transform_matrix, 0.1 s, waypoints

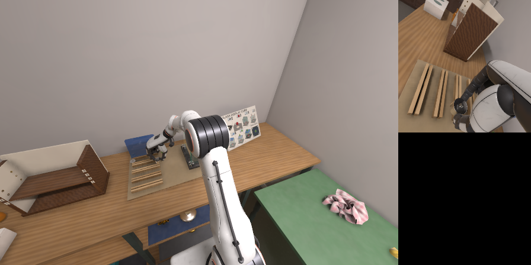R 679 167 147, 1 4 -100, 34 94 4, 18, tips 21 38 176, 22 90 177, 9 64 89, -14 61 79, -31 59 72. Base. Camera 24 126 791, 76 -28 -59, -35 -94 0
matrix: -0.941 0.338 0.015 0.679 0.338 0.940 0.042 0.167 0.000 0.044 -0.999 0.147; gripper: 0.018; thumb: 0.021 0.038 0.176; index: 0.022 0.090 0.177; middle: 0.009 0.064 0.089; ring: -0.014 0.061 0.079; little: -0.031 0.059 0.072
base: 0.000 0.000 0.000

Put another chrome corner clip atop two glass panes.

matrix: -0.930 0.366 0.013 0.670 0.366 0.930 0.031 0.102 0.000 0.033 -0.999 0.183; gripper: 0.003; thumb: 0.022 0.056 0.172; index: 0.024 0.072 0.172; middle: 0.009 0.064 0.090; ring: -0.015 0.061 0.079
